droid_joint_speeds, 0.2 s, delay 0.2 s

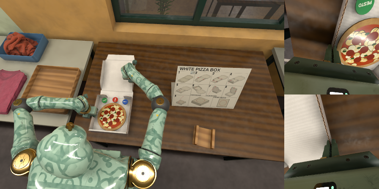R joints 102 17 -96 63 -127 87 25, 686 -119 66, 29 -2 -96, -1 -100 2, 3. L joints 96 39 -95 125 111 -100 -63, 405 124 36, 0 -4 -100, -1 -100 4, 3. Torso joints 228. Base. Camera 130 -255 997, 43 6 -90, 8 -100 -3

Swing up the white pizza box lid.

[0.19, 0.29, -0.04, 0.81, -0.42, 0.05, 0.61, 0.96, 0.00, -0.04, 0.03, -0.17, 0.03, 0.00, -0.13, 0.96, 0.000, 0.000, 0.000, 0.00]
